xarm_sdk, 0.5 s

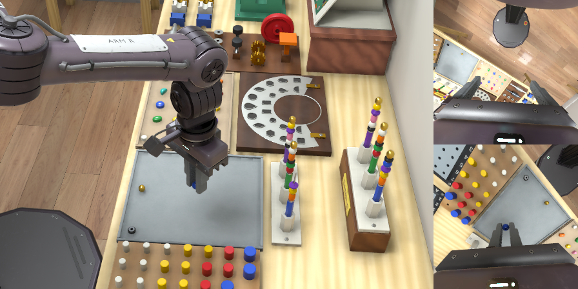R 381 -492 117, 0 0 -100, -33 94 0, 15. L 305 -53 412, 0 0 -100, 0 100 0, 110. Base. Camera 85 -1170 922, 32 65 -69, 90 -43 2
right.set_servo_cartesian([381.1, -491.6, 116.7, 179.9, 0.0, -160.7])
right.set_gripper_position(115)
left.set_servo_cartesian([305.2, -52.8, 412.4, 179.8, -0.1, 180.0])
left.set_gripper_position(850)
base.move(0.0, 0.0, 0.0)

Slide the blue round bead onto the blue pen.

right.set_servo_cartesian([474.0, -541.3, 175.4, 180.1, 0.0, -160.7])
right.set_gripper_position(79)
left.set_servo_cartesian([304.0, -52.3, 412.9, 179.8, -0.1, 180.0])
base.move(-0.1, 0.0, 0.0)
